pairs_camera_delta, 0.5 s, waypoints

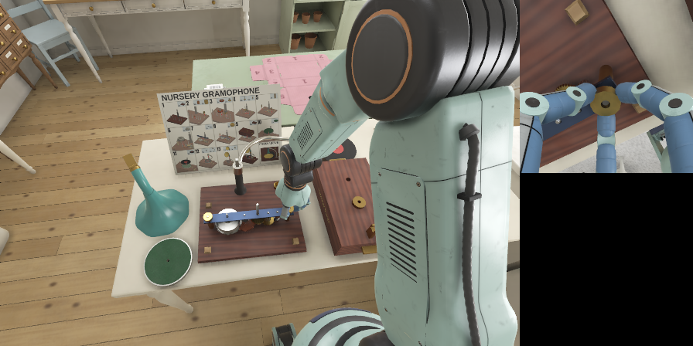R 91 109 747, 0 58 82, 54 69 -49, 21, tips 0 -19 146, 16 9 146, -15 9 146. Base. Head -8 54. Camera 759, 0 -59 -81

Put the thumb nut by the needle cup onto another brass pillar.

position x=+0 y=+0 z=-1 rotation rx=-0.5 ry=-16.3 rz=-23.5 grip=+14 thumb thumb_x=+0 thumb_y=-7 thumb_z=+0 index index_x=+7 index_y=+4 index_z=+0 middle middle_x=-7 middle_y=+4 middle_z=+1 | head pan=-0.2 tilt=+0.0
